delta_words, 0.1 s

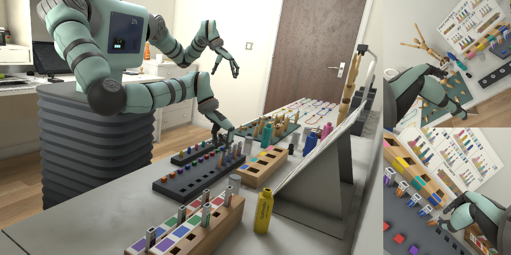R 119 304 815, 0 100 0, 83 0 -56, 9, tips 13 24 104, 13 54 105, 6 36 62. L 151 130 1239, 0 100 0, -91 0 40, 81, tips 13 10 103, 18 -89 104, 3 -90 105. Base. Camera 396, 3 29 96, 100 -10 0

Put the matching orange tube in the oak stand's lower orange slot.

R down 6 near 1 tipaway 0 close 1t500501500i500499500m500500500 L right 0 tipaway 0t500500500m500500500 B500500500
